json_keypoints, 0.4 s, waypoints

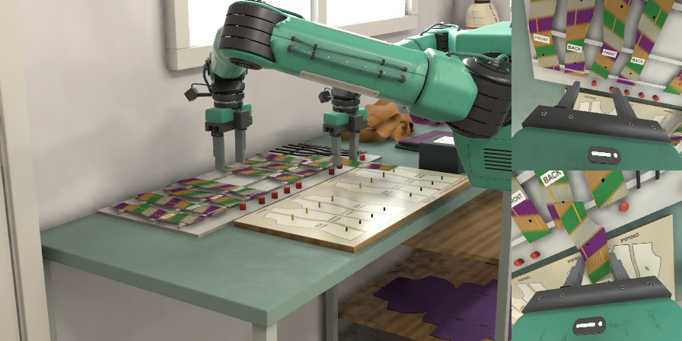R 514 -144 60, 1 0 -100, -31 -95 0, 48. L 634 187 116, 0 1 -100, -6 -100 -1, 63. Base. Camera -311 1580 532, 52 -82 -25, -85 -53 -2
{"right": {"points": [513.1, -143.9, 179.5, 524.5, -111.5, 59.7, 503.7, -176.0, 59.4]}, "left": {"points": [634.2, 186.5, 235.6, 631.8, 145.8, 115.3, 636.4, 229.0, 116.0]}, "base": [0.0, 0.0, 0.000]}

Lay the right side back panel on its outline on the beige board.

{"right": {"points": [419.3, -209.8, 177.5, 429.2, -180.0, 57.5, 410.0, -239.6, 57.5]}, "left": {"points": [717.1, 109.6, 195.1, 714.6, 69.1, 74.7, 721.3, 152.2, 75.5]}, "base": [0.0, -0.1, 0.000]}
